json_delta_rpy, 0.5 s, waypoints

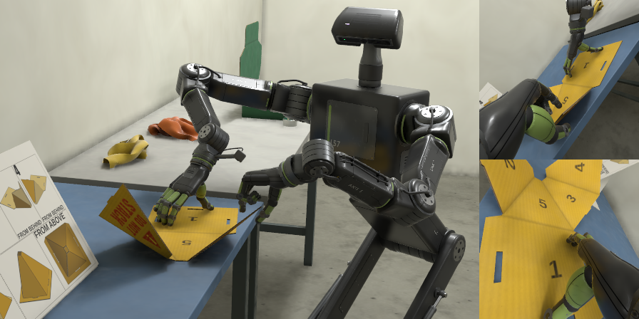R 516 -188 -4, 2 0 -100, 99 10 2, 96, tips 16 -37 105, 21 130 107, 4 131 107, -13 131 104, -31 125 83. L 587 78 98, 14 -30 -94, -8 95 -32, 18, tips 15 -23 125, 15 -70 125, 6 -43 75, -10 -40 66, -21 -39 59. Base. Camera 1871 1182 659, -72 -64 -25, -67 74 3

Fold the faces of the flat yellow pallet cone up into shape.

{"right": {"position": {"x": -2.1, "y": -2.3, "z": -12.5}, "rotation": {"roll": -0.1, "pitch": -0.6, "yaw": 0.0}, "thumb": {"thumb_x": -2.0, "thumb_y": 3.0, "thumb_z": 3.0}, "index": {"index_x": -0.1, "index_y": 0.1, "index_z": 0.0}, "middle": {"middle_x": -0.1, "middle_y": -3.0, "middle_z": 3.1}, "ring": {"ring_x": 0.1, "ring_y": -0.7, "ring_z": -0.3}, "little": {"little_x": 0.3, "little_y": -0.4, "little_z": -0.1}}, "left": {"position": {"x": 0.3, "y": -0.2, "z": -0.7}, "rotation": {"roll": 0.1, "pitch": 0.0, "yaw": 0.0}, "grip": 0.09, "thumb": {"thumb_x": 0.0, "thumb_y": -8.3, "thumb_z": 0.0}, "index": {"index_x": 0.1, "index_y": 5.5, "index_z": 0.1}, "middle": {"middle_x": -0.1, "middle_y": 0.0, "middle_z": 0.1}, "ring": {"ring_x": -0.1, "ring_y": -0.1, "ring_z": -0.6}, "little": {"little_x": -0.5, "little_y": -0.2, "little_z": -0.7}}, "base": {"forward": 0.1, "left": -0.1, "turn_left": 0.0}}
